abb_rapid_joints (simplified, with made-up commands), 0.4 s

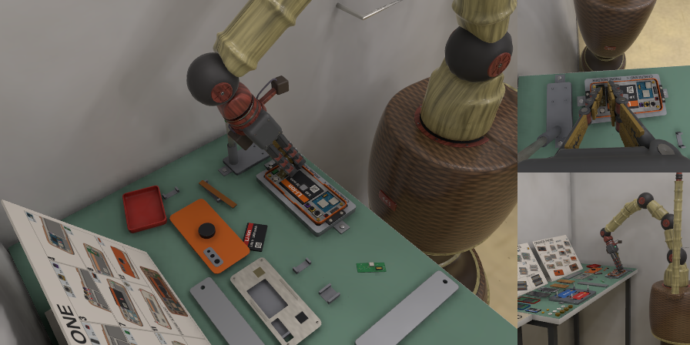R joints 6 14 27 89 0 79 -11, 470 -46 901, -49 5 -87, -6 99 9, 17. Torso joints 94. Base. Camera 843 512 1567, -33 -61 -72, -86 51 -4
MoveAbsJ [6.1,14.4,27.5,88.6,0.0,79.0,-11.1], v10, fine, tool0;
g_MoveTo 17.1;
Set_torso [94.4];
Set_base [0.0,0.0,0.0];

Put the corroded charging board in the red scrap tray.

MoveAbsJ [6.0,15.2,27.3,87.9,-0.4,79.2,-11.8], v10, fine, tool0;
g_MoveTo 7.1;
Set_base [0.1,-0.2,0.0];
